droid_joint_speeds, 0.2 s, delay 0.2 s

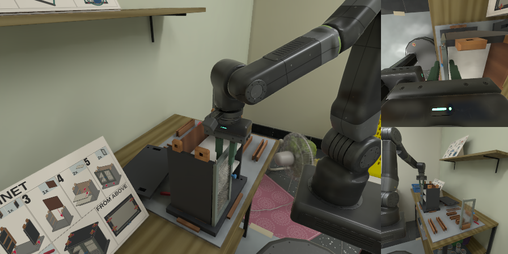R joints -52 18 94 0 69 142, 361 274 243, 0 0 -100, 100 0 0, 24. Torso joints 439. Base. Camera 179 752 614, 46 -75 -48, -86 -51 -2

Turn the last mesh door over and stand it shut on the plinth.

[0.00, -0.13, -0.24, 0.00, 0.38, 0.00, 0.78, 0.000, 0.000, 0.000, 0.00]
